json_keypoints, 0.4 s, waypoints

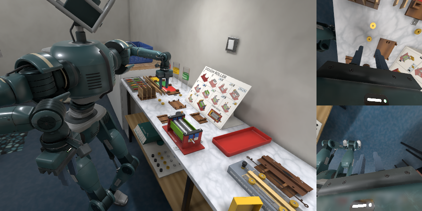R 270 -346 175, 0 1 -100, 26 -96 -1, 25. L 213 494 142, 1 0 -100, 65 76 0, 36. Base. Camera 623 -551 597, -34 81 -48, 91 41 4
{"right": {"points": [269.2, -347.8, 294.5, 263.7, -324.7, 174.8, 275.4, -368.0, 174.3]}, "left": {"points": [212.0, 494.9, 262.3, 230.9, 515.5, 142.3, 194.9, 473.1, 142.2]}, "base": [0.0, 0.0, 0.000]}

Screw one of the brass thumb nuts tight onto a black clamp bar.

{"right": {"points": [269.3, -347.7, 294.3, 263.8, -324.6, 174.6, 275.6, -367.9, 174.1]}, "left": {"points": [173.6, 538.4, 221.6, 187.9, 562.5, 101.6, 160.7, 513.9, 101.6]}, "base": [0.0, -0.1, 0.000]}
